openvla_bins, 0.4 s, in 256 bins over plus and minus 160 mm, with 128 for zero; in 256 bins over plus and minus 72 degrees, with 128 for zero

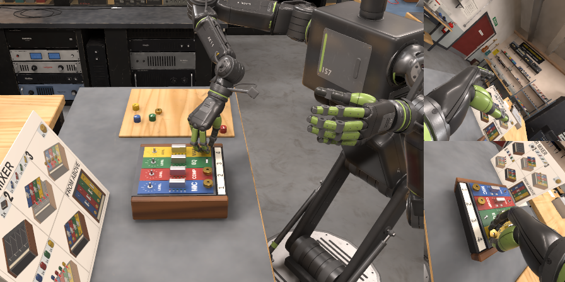R -12 16 1223, 0 83 55, -69 40 -60, 15, tips 11 31 124, 25 58 125, 6 65 125, -10 40 59, -21 40 53. L 190 -69 765, -95 -25 18, 28 -41 87, 96, tips 15 12 123, 21 -106 124, 4 -106 125, -13 -107 122, -28 -104 102. Base. Camera 782, 2 -83 -55

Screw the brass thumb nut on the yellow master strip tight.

128 128 128 127 166 154 0 130 132 126 128 127 127 128 126 127 127 129 127 128 129 127 128 128 128 128 128 128 255 128 128 128 128 128 128 128 128 128 128 128 128 128 128 128 128 128 128
